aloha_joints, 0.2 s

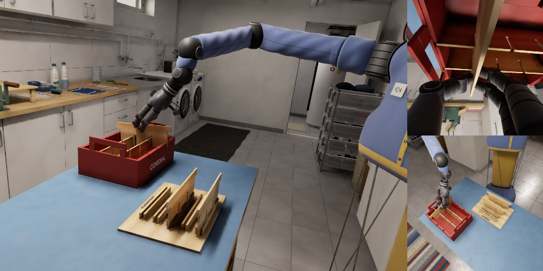R joints 101 46 -110 97 -63 -26 68, 951 -361 1007, 55 -16 -82, 34 94 5, 0, tips 0 -13 176, 15 9 177, -15 9 178. Torso joints 739. Camera 847 785 1330, -12 -95 -29, -99 10 10
[1.756, 0.809, -1.911, 1.697, -1.092, -0.455, 1.192, 0.00, 0.000, -0.013, 0.176, 0.015, 0.009, 0.177, -0.015, 0.009, 0.178, 0.739]

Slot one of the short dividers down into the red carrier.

[1.740, 0.806, -1.912, 1.683, -1.080, -0.454, 1.181, 0.00, 0.000, 0.006, 0.166, 0.015, -0.005, 0.171, -0.015, -0.006, 0.171, 0.739]
